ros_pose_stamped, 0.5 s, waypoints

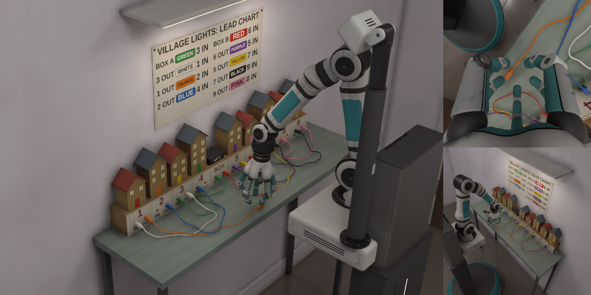R 385 99 924, 1 12 -99, 96 -26 -2, 51, tips 0 -33 146, 32 -10 146, 20 27 146, -20 27 147, -32 -11 146. Base. Camera -800 1597 2229, 58 -64 -50, -74 -67 1
pose: {position: {x: 0.3847, y: 0.0993, z: 0.9237}, orientation: {x: -0.794, y: -0.605, z: -0.043, w: 0.045}}
gripper: {position: 0.0509}
thumb: {thumb_x: 0.0000, thumb_y: -0.0331, thumb_z: 0.1462}
index: {index_x: 0.0316, index_y: -0.0099, index_z: 0.1464}
middle: {middle_x: 0.0197, middle_y: 0.0272, middle_z: 0.1460}
ring: {ring_x: -0.0198, ring_y: 0.0273, ring_z: 0.1465}
little: {little_x: -0.0316, little_y: -0.0107, little_z: 0.1463}
base: {forward: 0.0000, left: 0.0000, turn_left: 0.000}

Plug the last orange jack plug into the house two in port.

pose: {position: {x: 0.3798, y: 0.0868, z: 0.9197}, orientation: {x: -0.795, y: -0.604, z: -0.040, w: 0.045}}
gripper: {position: 0.0506}
index: {index_x: 0.0317, index_y: -0.0099, index_z: 0.1463}
middle: {middle_x: 0.0191, middle_y: 0.0276, middle_z: 0.1459}
ring: {ring_x: -0.0191, ring_y: 0.0266, ring_z: 0.1463}
little: {little_x: -0.0317, little_y: -0.0108, little_z: 0.1463}
base: {forward: 0.0007, left: 0.0007, turn_left: 0.000}
